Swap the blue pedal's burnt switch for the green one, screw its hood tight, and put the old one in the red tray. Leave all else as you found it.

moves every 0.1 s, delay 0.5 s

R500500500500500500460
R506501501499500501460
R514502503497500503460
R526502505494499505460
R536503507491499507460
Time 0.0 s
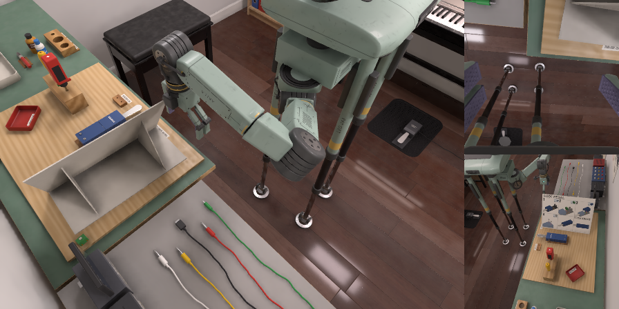C554 R461674406500600500425500566120e530647358

R542504508490499508467
R543505508491499508500
R538505507492499507500
R528503505494500505500
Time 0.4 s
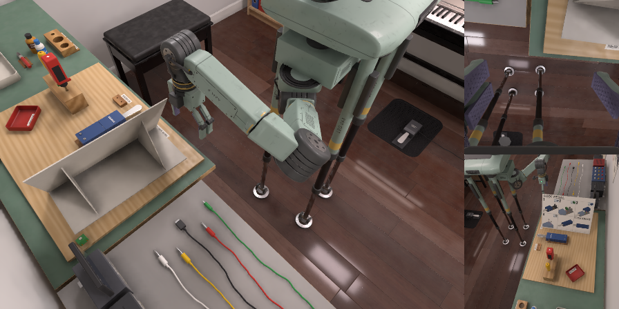C554 R465675407497600497425500566103e532647358

R515502503497500502500
hold
R501500500
hold
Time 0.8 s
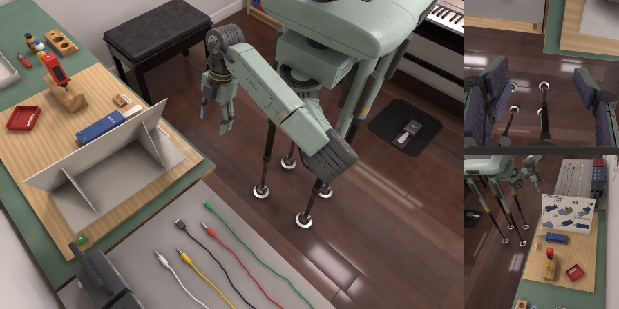C554 R483676410484597482424500565067e547646357

hold
B500499500
B500497500
B500494499
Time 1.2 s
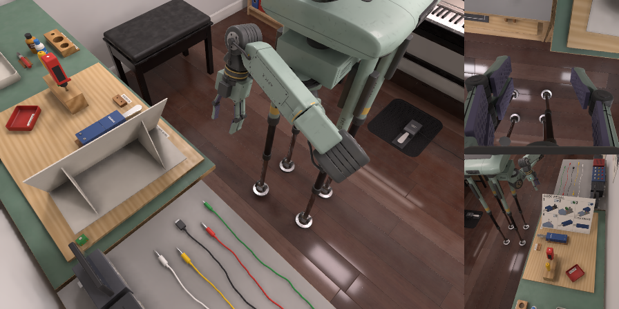C554 R488677411481596478424500565066e554647357

B501490499
B501487499
B501484499
B501481498
B501478498
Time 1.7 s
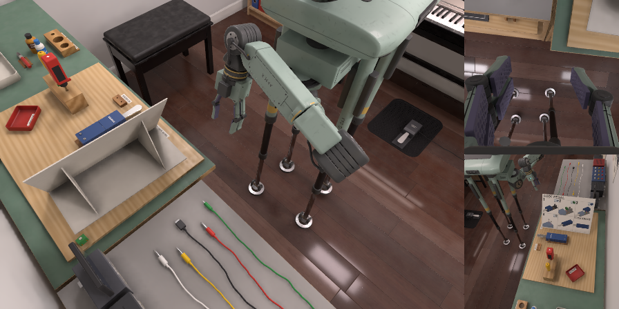C554 R488677411481596478424500565066e553647358

B501476498
B501474498
B501471498
B502469497
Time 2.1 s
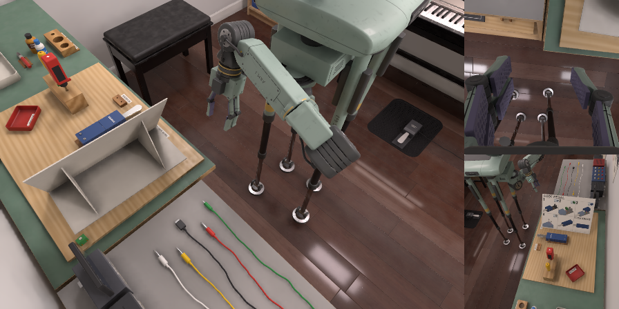C554 R484677415481596478424500565066e549647361

B502466497
B502465497
R500500500 B501462497
B502460497
